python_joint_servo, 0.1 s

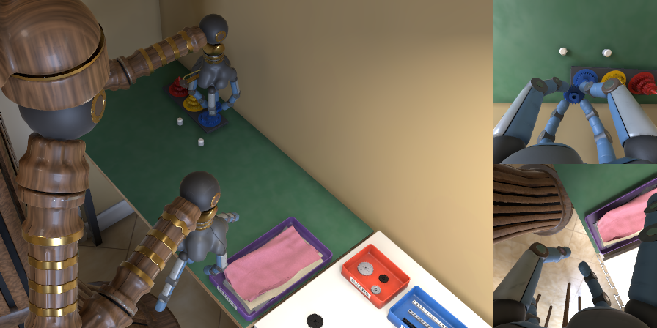R joints -53 -37 27 135 19 -99 91, 299 -213 974, -1 5 -100, 54 -84 -5, 28, tips 0 -24 179, 146 0 157, 0 24 179, -146 0 158. L joints 51 7 -42 91 5 -97 -37, 568 357 885, 0 0 -100, -88 48 0, 37, tips 0 26 179, 28 0 179, 0 -31 179, -28 0 179. Torso joints 623. Base. Camera 21 -1018 2297, 29 59 -75, 91 -41 3
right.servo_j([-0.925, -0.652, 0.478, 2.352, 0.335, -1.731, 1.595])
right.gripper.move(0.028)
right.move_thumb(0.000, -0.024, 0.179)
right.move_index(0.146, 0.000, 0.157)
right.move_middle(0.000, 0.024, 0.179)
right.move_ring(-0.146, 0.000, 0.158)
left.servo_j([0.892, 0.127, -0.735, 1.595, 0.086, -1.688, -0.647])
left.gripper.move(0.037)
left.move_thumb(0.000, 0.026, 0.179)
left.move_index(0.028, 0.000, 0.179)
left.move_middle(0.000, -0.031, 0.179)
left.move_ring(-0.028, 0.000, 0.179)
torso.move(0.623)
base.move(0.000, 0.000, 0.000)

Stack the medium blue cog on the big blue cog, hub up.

right.move_index(0.146, 0.000, 0.158)
right.move_ring(-0.146, 0.000, 0.157)
left.servo_j([0.916, 0.135, -0.714, 1.582, 0.086, -1.684, -0.693])
left.gripper.move(0.023)
left.move_thumb(0.000, 0.017, 0.175)
left.move_index(0.016, 0.000, 0.173)
left.move_middle(0.000, -0.017, 0.173)
left.move_ring(-0.015, 0.002, 0.173)
